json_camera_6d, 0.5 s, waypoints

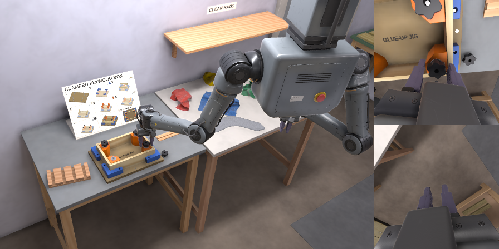R 511 26 1893, -9 76 65, 100 8 4, 22. L -217 98 1898, -8 76 64, 96 -12 26, 47. Base. Camera 1420, 8 -76 -64
{"right": {"position": [0.511, 0.026, 1.893], "rotation": [0.017, -0.647, 0.763, 0.996, 0.076, 0.042], "gripper": 0.022}, "left": {"position": [-0.217, 0.098, 1.898], "rotation": [-0.279, -0.638, 0.718, 0.957, -0.122, 0.264], "gripper": 0.047}, "base": [0.000, 0.000, 0.000]}

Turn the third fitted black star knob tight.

{"right": {"position": [0.511, 0.026, 1.893], "rotation": [0.017, -0.646, 0.763, 0.996, 0.077, 0.042], "gripper": 0.022}, "left": {"position": [-0.217, 0.098, 1.898], "rotation": [-0.991, -0.132, 0.029, 0.107, -0.635, 0.765], "gripper": 0.047}, "base": [0.000, 0.000, 0.000]}
